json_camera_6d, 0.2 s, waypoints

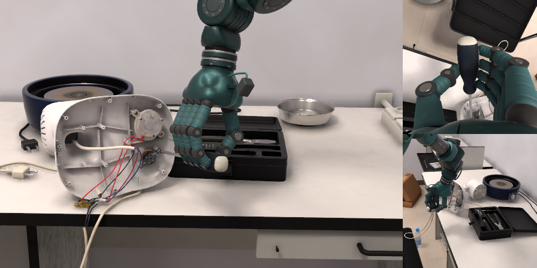R 8 37 1056, -13 99 2, -87 -11 -48, 24, tips 0 -23 145, 35 19 146, 12 19 146, -12 18 146, -35 16 146. Camera 510, 2 -94 -33
{"arm": {"position": [0.008, 0.037, 1.056], "rotation": [0.477, 0.081, -0.875, -0.869, -0.106, -0.483], "gripper": 0.024, "thumb": [0.000, -0.023, 0.145], "index": [0.035, 0.019, 0.146], "middle": [0.012, 0.019, 0.146], "ring": [-0.012, 0.018, 0.146], "little": [-0.035, 0.016, 0.146]}}

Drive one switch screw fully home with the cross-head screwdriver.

{"arm": {"position": [0.010, 0.037, 1.059], "rotation": [0.476, 0.081, -0.876, -0.788, -0.403, -0.466], "gripper": 0.009, "thumb": [0.000, 0.004, 0.133], "index": [0.035, 0.006, 0.142], "middle": [0.012, 0.005, 0.140], "ring": [-0.012, 0.007, 0.142], "little": [-0.035, 0.006, 0.143]}}
